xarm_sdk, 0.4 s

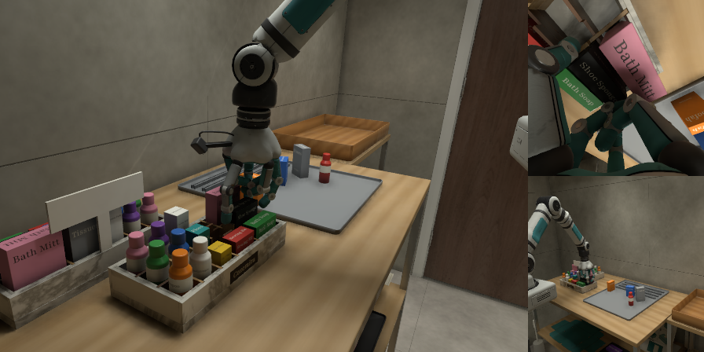R 617 102 78, 2 -2 -100, -16 -99 1, 71, tips 0 -76 147, -21 7 91, 16 22 148, -16 22 147, 14 4 118. Base. Camera 377 707 354, 32 -89 -32, -94 -35 5
arm.set_servo_cartesian([617.0, 102.1, 78.0, 179.2, -1.2, -9.2])
arm.set_gripper_position(382)
arm.move_thumb(0.0, -75.9, 146.6)
arm.move_index(-20.6, 7.3, 91.5)
arm.move_middle(16.3, 22.3, 147.8)
arm.move_ring(-16.2, 21.7, 147.3)
arm.move_little(13.8, 4.5, 117.8)
base.move(0.0, 0.0, 0.0)

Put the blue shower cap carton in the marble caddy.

arm.set_servo_cartesian([617.3, 102.5, 84.9, 179.2, -1.2, -9.2])
arm.set_gripper_position(393)
arm.move_thumb(0.0, -76.4, 146.4)
arm.move_index(-20.6, 6.1, 93.7)
arm.move_middle(16.7, 23.8, 146.8)
arm.move_ring(-17.0, 23.1, 146.9)
arm.move_little(16.9, 5.4, 113.6)
